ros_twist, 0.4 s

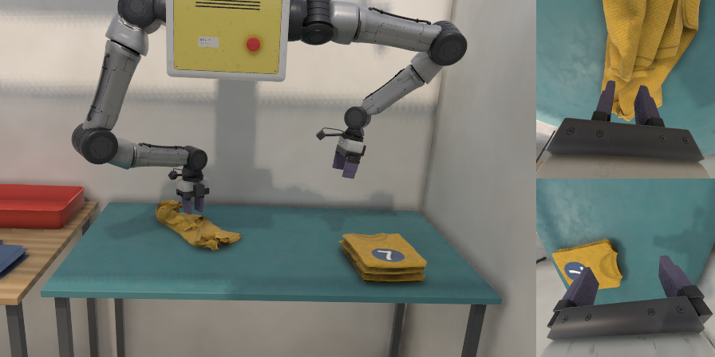R 163 -376 255, -2 17 -98, 99 13 0, 94. L 187 110 96, 0 -1 -100, 60 -80 1, 32. Base. Camera -1334 -50 668, 96 -5 -29, -4 -100 5

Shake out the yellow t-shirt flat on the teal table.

right_twist: {linear: {x: 0.000, y: 0.000, z: 0.000}, angular: {x: 0.00, y: 0.00, z: 0.00}}
right_gripper: {position: 0.094}
left_twist: {linear: {x: -0.003, y: 0.004, z: -0.004}, angular: {x: 0.02, y: 0.01, z: 0.05}}
left_gripper: {position: 0.032}
cmd_vel: {linear: {x: 0.000, y: 0.000}, angular: {z: 0.000}}
